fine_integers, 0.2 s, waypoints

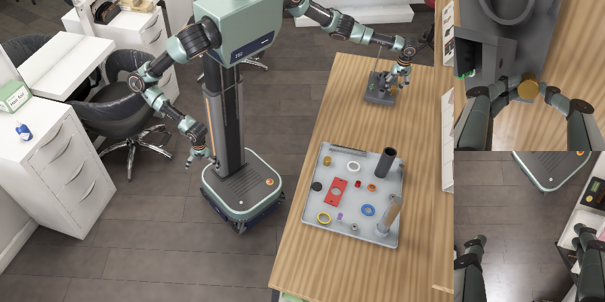R 159 -338 817, 0 0 -100, 64 77 0, 126, tips 0 -75 146, 12 74 147, -12 74 147. L 453 649 915, -1 0 -100, 77 64 -1, 23, tips 0 21 146, 12 -20 147, -12 -20 147. Base. Camera 1074 -809 2129, -53 36 -77, 62 79 -6
15946,-33769,81659,10714,29528,-49,12610,0,-7493,14557,1152,7367,14673,-1151,7367,14673,45252,64869,91535,-13303,-28404,82,2326,0,2060,14551,1152,-1962,14657,-1151,-1990,14696,0,0,0

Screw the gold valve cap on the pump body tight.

15941,-33787,81646,10716,29534,-22,12610,0,-7487,14560,1152,7360,14675,-1151,7360,14675,45231,64851,91592,-9221,-29979,106,2754,0,2360,14551,1152,-2262,14657,-1152,-2290,14696,0,-3,1
